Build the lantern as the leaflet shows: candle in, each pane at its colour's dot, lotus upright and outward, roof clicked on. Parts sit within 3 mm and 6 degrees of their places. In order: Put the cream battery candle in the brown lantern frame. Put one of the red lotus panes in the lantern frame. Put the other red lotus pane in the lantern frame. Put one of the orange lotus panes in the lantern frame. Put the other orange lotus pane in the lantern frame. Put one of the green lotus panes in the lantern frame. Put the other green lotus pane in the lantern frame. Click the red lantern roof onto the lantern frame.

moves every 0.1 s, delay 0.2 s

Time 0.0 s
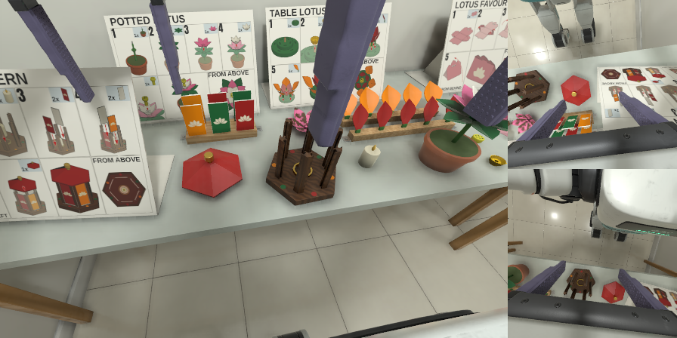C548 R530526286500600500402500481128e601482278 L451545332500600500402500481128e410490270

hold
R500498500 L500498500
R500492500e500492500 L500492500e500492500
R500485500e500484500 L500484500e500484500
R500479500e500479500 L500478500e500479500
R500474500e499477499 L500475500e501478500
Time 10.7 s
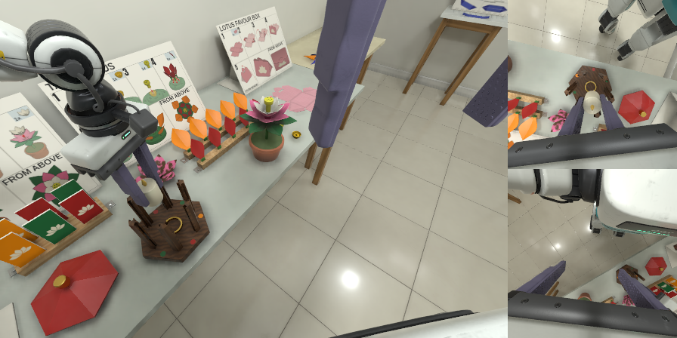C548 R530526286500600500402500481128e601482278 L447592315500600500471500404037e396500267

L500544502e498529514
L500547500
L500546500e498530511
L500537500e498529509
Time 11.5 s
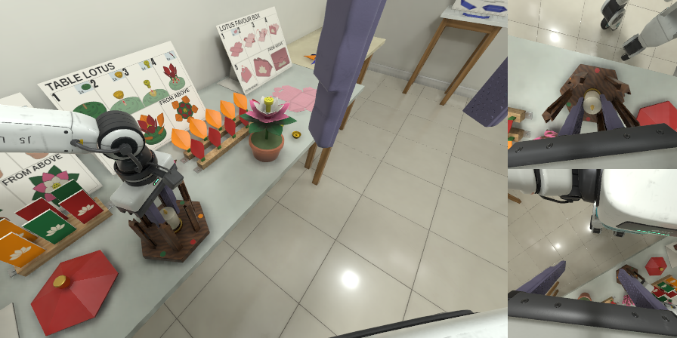C548 R530526286500600500402500481128e601482278 L448624316500600500471500404037e396520276

L501503500
hold
hold
L500501499500500499513
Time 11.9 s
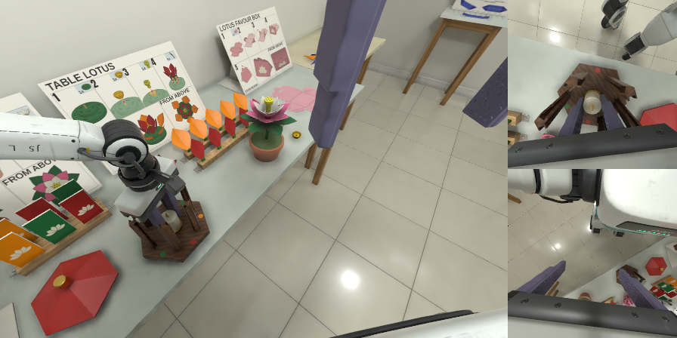C548 R530526286500600500402500481128e601482278 L447626317500600500471500404037e397520276

hold
hold
hold
L500500501
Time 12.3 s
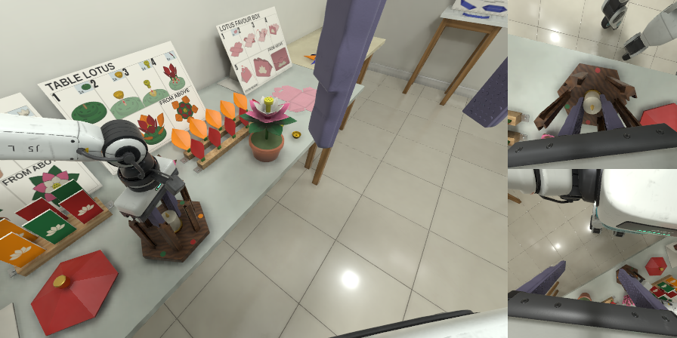C548 R530526286500600500402500481128e601482278 L447626317501600500471500404043e396521276

hold
L500499500
L500494500
L500486500
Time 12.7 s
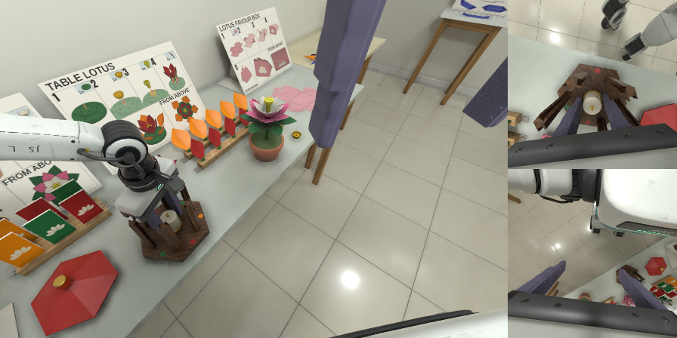C548 R530526286500600500402500481128e601482278 L448626317501600500471500404050e396521276

L500469500
L500453500
L500446500
L499449500499500500472e498475487
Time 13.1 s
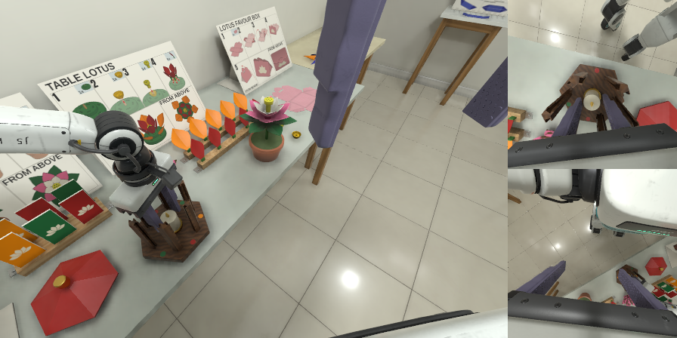C548 R530526286500600500402500481128e601482278 L448613317501600500471501404050e394514273

L494464500499497501500e498482489
L487482501500492501500e494492490
L469494502500481500500e485499485
L451499503499470500500e478502478
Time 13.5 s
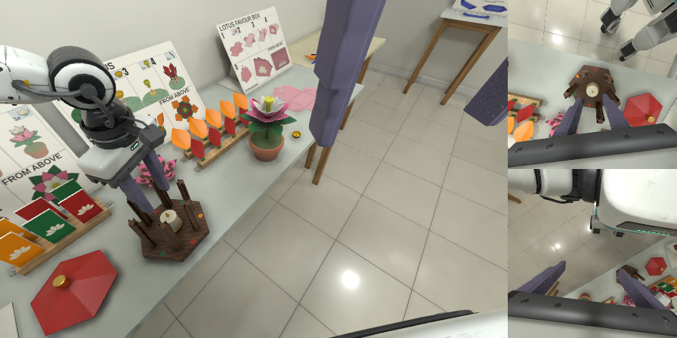C548 R530526286500600500402500481128e601482278 L445596317500600500477501403022e392506267

L439501504499462500500
L435501505500459500500e473514473
L433501505500458500500e476516475
L434501504500459501500e481515478
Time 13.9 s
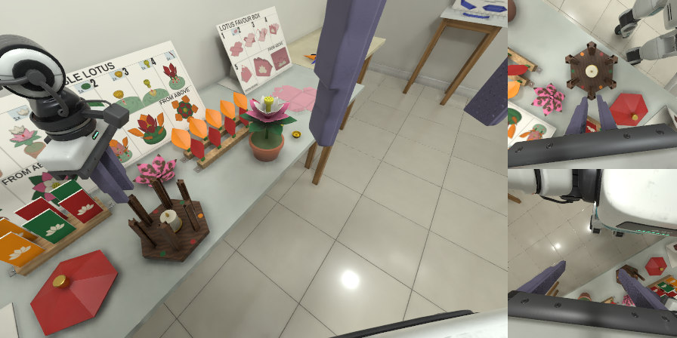C548 R530526286500600500402500481128e601482278 L420596318501600500530500405022e381510256

L443500503500465501500e486514483
L456500503500473501500e491510489
L475501502500484501500
L490500501500493501500
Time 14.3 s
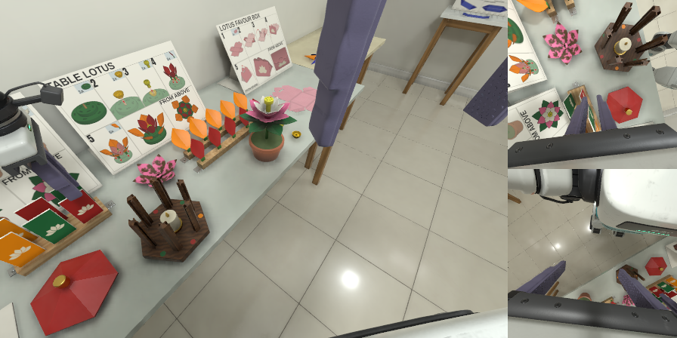C548 R530526286500600500402500481128e601482278 L397596319501600500572499430022e375516248

hold
hold
hold
L500500502
